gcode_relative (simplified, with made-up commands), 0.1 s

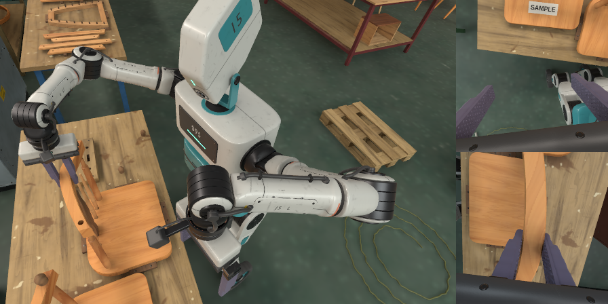R 514 -149 377, 0 1 -100, 96 -28 0, 30. L 355 336 519, 0 0 -100, 0 -100 0, 128. Base. Camera 498 508 1111, -47 -48 -74, -78 62 9

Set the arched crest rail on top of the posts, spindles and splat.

T1 G91 G1 X-0.5 Y-0.1 Z-5.0 A0.0 B0.0 C0.0 S20.4
